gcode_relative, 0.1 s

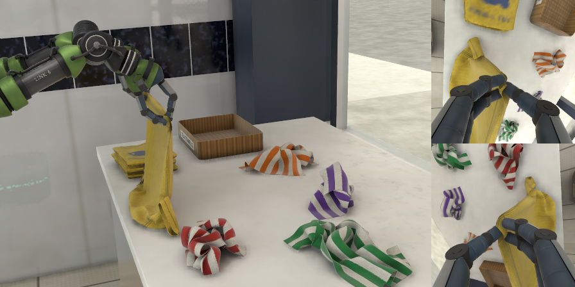R 599 -190 300, 37 -1 -93, -91 18 -37, 0, tips 0 -9 145, 12 6 146, -12 8 145. L 602 108 299, 37 0 -93, 92 16 37, 0, tips 0 7 145, 12 -6 146, -12 -6 146. Base. Camera 338 -1486 644, 27 91 -30, 95 -30 -5

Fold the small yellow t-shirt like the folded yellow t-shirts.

T1 G91 G1 X7.6 Y0.0 Z-6.2 A0.1 B0.4 C0.0 S0.0
T2 G91 G1 X7.3 Y0.1 Z-6.1 A0.1 B0.5 C0.0 S0.0
